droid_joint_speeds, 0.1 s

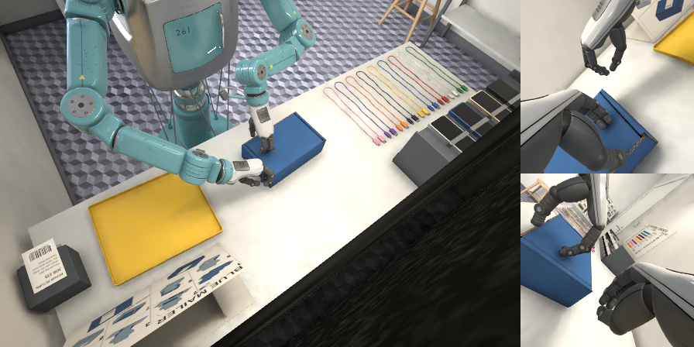R joints 76 36 -81 71 119 -34 -66, 621 -105 97, 25 27 -93, 29 89 34, 4, tips 16 42 120, 21 59 123, 5 64 123. L joints 63 10 -68 98 26 -93 65, 501 -16 92, -10 -1 -99, -99 10 10, 46, tips 15 -16 124, 21 -78 126, 5 -77 125. Torso joints 267. Base. Camera 928 -398 890, -36 34 -87, 61 79 6

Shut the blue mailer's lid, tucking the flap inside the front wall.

[0.08, 0.16, -0.12, 0.25, -0.12, 0.22, 0.26, 0.70, 0.000, 0.000, 0.000, 0.000, 0.000, 0.000, 0.000, 0.000, 0.000, 0.04, 0.01, 0.03, 0.02, 0.04, -0.03, -0.02, 0.50, 0.000, 0.000, 0.000, 0.000, 0.000, 0.000, 0.000, 0.000, 0.000, -0.020, 0.000, 0.000, 0.00]
